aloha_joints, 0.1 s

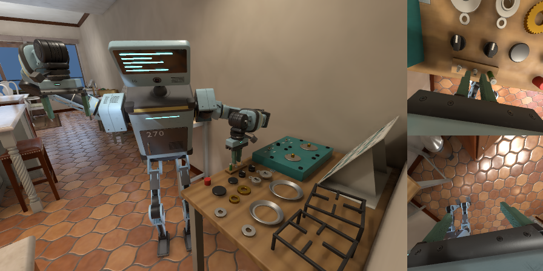R joints 8 123 57 107 -49 107 -134, 374 -325 1196, 0 0 -100, 0 -100 0, 110. L joints 67 75 -34 136 86 -102 -100, 353 341 902, 0 0 -100, 43 -90 0, 22. Torso joints 382. Base. Camera 1112 23 1343, -92 19 -35, 21 98 -2
[1.178, 1.305, -0.596, 2.368, 1.494, -1.781, -1.750, 0.20, 0.132, 2.152, 0.999, 1.872, -0.860, 1.862, -2.339, 1.00, 0.382, 0.000, 0.000, 0.000]

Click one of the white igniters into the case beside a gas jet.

[1.140, 1.309, -0.615, 2.366, 1.450, -1.743, -1.759, 0.20, 0.133, 2.152, 0.999, 1.872, -0.860, 1.862, -2.339, 1.00, 0.382, 0.000, 0.000, 0.000]
